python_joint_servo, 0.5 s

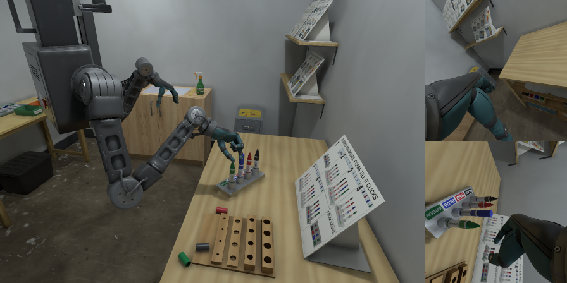R joints -10 20 11 133 -17 -85 -20, 420 -478 198, -5 -74 -67, 100 -4 -3, 12, tips 15 27 124, 16 65 125, 6 43 74, -10 40 66. L joints 20 -7 -27 128 -15 -115 18, 454 70 270, 0 0 -100, -100 0 0, 96, tips 15 12 123, 21 -106 124, 4 -106 125, -13 -107 122. Torso joints 418. Camera -189 -1026 669, 59 67 -44, 76 -65 2
right.servo_j([-0.169, 0.353, 0.191, 2.326, -0.298, -1.484, -0.344])
right.gripper.move(0.012)
right.move_thumb(0.015, 0.027, 0.124)
right.move_index(0.016, 0.065, 0.125)
right.move_middle(0.006, 0.043, 0.074)
right.move_ring(-0.010, 0.040, 0.066)
left.servo_j([0.343, -0.127, -0.471, 2.242, -0.270, -2.009, 0.309])
left.gripper.move(0.096)
left.move_thumb(0.015, 0.012, 0.123)
left.move_index(0.021, -0.106, 0.124)
left.move_middle(0.004, -0.106, 0.125)
left.move_ring(-0.013, -0.107, 0.122)
torso.move(0.418)

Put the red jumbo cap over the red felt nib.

right.servo_j([-0.171, 0.305, 0.694, 2.165, 0.572, -1.659, -0.594])
right.gripper.move(0.017)
right.move_thumb(0.015, 0.024, 0.124)
right.move_index(0.016, 0.069, 0.125)
left.servo_j([0.344, -0.126, -0.472, 2.242, -0.271, -2.009, 0.309])
